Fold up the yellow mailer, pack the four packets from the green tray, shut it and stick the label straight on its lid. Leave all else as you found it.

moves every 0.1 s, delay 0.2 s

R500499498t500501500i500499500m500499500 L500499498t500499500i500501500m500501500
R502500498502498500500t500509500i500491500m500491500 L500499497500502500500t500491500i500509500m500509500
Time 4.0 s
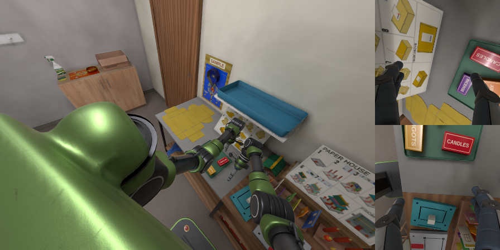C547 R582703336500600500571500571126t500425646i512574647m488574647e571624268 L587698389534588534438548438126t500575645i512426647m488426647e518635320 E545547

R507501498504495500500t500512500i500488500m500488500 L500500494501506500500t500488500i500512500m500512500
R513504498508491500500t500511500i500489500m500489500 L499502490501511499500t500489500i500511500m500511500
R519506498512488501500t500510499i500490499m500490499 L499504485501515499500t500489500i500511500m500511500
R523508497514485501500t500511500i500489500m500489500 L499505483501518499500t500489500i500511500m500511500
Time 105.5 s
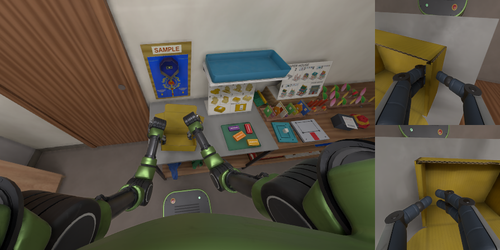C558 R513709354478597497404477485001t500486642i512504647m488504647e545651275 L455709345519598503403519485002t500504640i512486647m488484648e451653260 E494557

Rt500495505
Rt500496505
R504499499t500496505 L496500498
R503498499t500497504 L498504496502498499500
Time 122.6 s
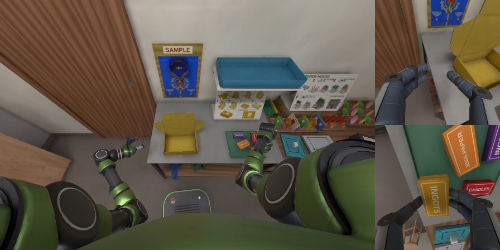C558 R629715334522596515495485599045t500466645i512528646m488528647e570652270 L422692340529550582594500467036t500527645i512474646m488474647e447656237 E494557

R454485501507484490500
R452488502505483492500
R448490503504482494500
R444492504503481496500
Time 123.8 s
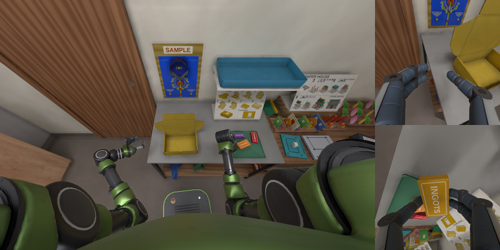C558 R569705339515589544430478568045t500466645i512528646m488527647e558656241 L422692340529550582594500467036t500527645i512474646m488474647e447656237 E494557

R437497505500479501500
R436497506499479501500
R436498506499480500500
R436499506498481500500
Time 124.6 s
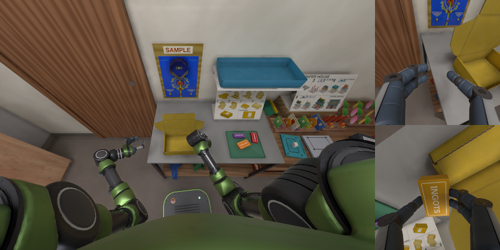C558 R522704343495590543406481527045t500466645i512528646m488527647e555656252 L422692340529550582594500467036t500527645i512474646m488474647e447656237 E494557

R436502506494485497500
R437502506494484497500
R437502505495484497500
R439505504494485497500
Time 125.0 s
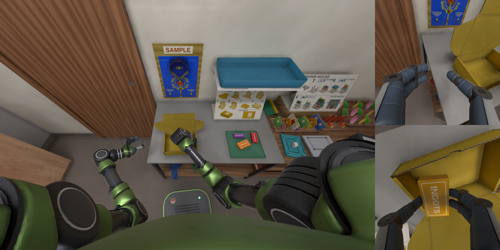C558 R498705345491593535401487509045t500466645i512528646m488527647e544654263 L422692340529550582594500467036t500527645i512474646m488474647e447656237 E494557

R450513504493489496500
R463524503492492494500
R478536502491497492500
R489544501490500491500
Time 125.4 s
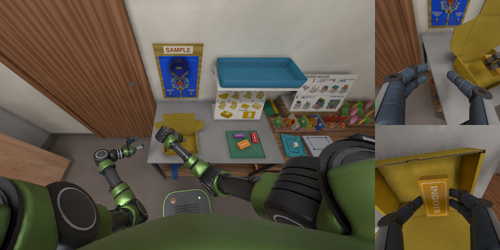C558 R478712347493597524400494494045t500466645i512528646m488527647e530648274 L422692340529550582594500467036t500527645i512474646m488474647e448656237 E494557

R497542501492501492500
R500535500494501495500
R502524498
R502515498t500506500i500494499m500494499
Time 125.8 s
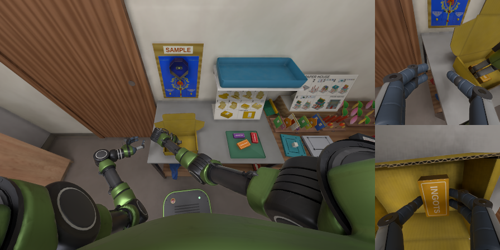C558 R476726347502599514400503495045t500466645i512528646m488527647e518639284 L422692340529550582594500467036t500527645i512474646m488474647e448656237 E494557

R502507498500500500500t500502500i500498500m500498500
Rt500499500i500501500m500501500
Rt500498500i500502500m500502500
Rt500497500i500504500m500504500
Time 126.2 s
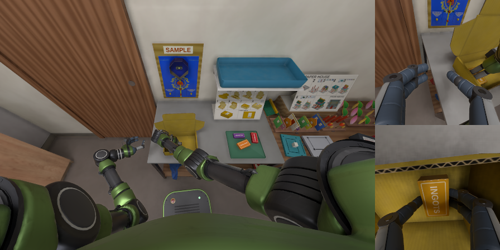C558 R476729347503599514400503495048t500464645i512529647m488528647e515637286 L422692340529550582594500467036t500527645i512474646m488474647e448656237 E494557

Rt500496500i500504500m500504500
Rt500496500i500507500m500507500
Rt500499500m500506500
Rt500501500
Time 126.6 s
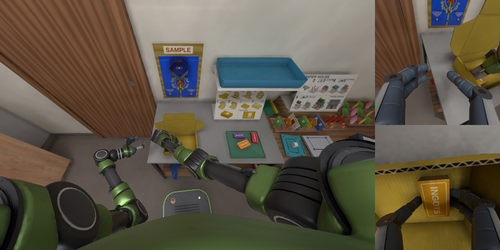C558 R476729347503599514400503495055t500461645i512532647m488532647e516637286 L422692340529550582594500466036t500527645i512474646m488474647e448656237 E494557

Rt500502500
hold
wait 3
R502498499 L502499499
hold
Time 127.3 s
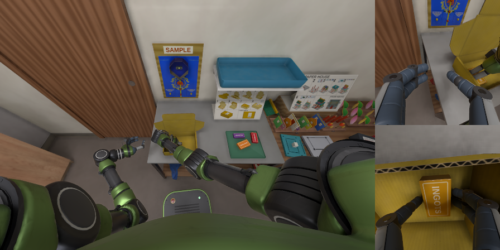C558 R476729347503599514400503495058t500462645i512536647m488537647e516637286 L422692340529550582594500467036t500527645i512474646m488474647e448656237 E494557

hold
hold
R502491499
R502480499501500501500
R502466499504499504500
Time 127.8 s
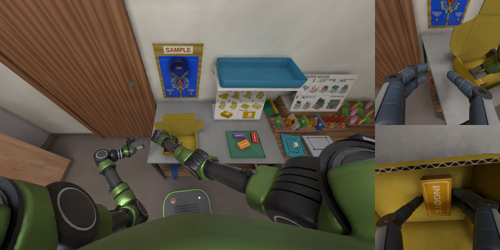C558 R477728347503599514400503495058t500462645i512536647m488537647e516638285 L422692340529550582594500467036t500527645i512474646m488474647e448656237 E494557

R503455499507499507500
R510452498508498509500
R519455499507498509500t500498500i500503500m500503500
R534468502502499506500t500489500i500511500m500511500
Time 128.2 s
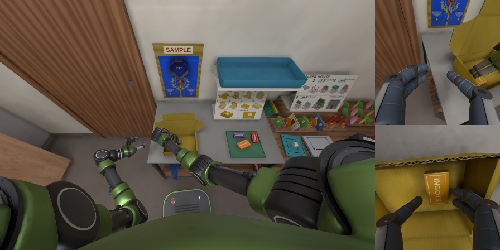C558 R477716347497598519400498494058t500462645i512536647m488537647e526646277 L423692340529550582594499466036t500527645i512474646m488474647e448656237 E494557

R549482504497500501500t500481500i500519500m500519500
R559493507493501498500t500479500i500521500m500521500 L501499500
R563497507492501496500t500486500
R564498507491501496500
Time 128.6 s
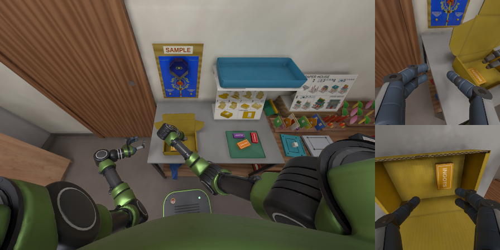C558 R492706349491598519400492494090t500446646i512552647m488552647e537651272 L422692340529550582594499466036t500527645i512474646m488474647e448656237 E494557

R565498506491501496500
R565498506492501496500
R564499507493500496500
R563500508494500497500
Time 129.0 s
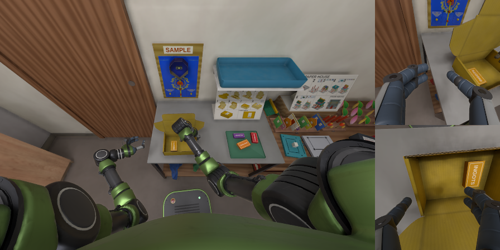C558 R513705351495599509400496495103t500439646i512560647m488560647e544652271 L422692340529550582594500466036t500527645i512474646m488474647e448656237 E494557

R563501510495501497500
R564502511496501498500
R564503511
R563503512499501499500
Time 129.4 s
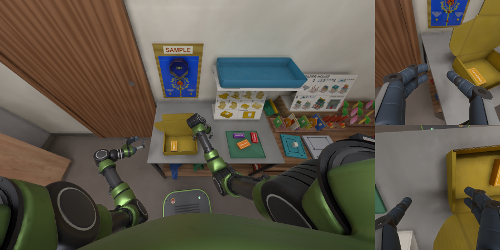C558 R536706354499600501400499496104t500439646i512560647m488560647e550653272 L422692340529550582594500466036t500527645i512474646m488474647e447656237 E494557

R562503512
R562503513
R563504513
R563504513
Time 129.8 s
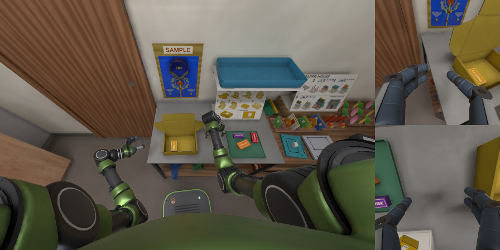C558 R558707359499600499400499497104t500439646i512560647m488560647e554652274 L422692340529550582594500466036t500527645i512474646m488474647e447656237 E494557

R563504513
R562506513
R561508513501501499500
R559514512
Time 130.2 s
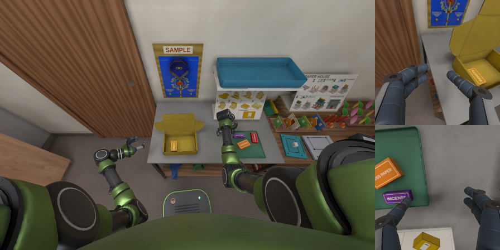C558 R584709365499600499400499497104t500439646i512560647m488560647e560651278 L422692340529550582594500466036t500527645i512474646m488474647e447656237 E494557

R557519512
R548521510
R537518507
R521511504
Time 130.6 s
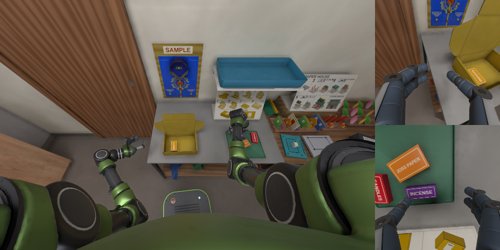C558 R603714369499600500400499498104t500439646i512560647m488560647e567647286 L422692340529550582594500466036t500527645i512474646m488474647e447656237 E494557

R509505501
hold
hold
hold
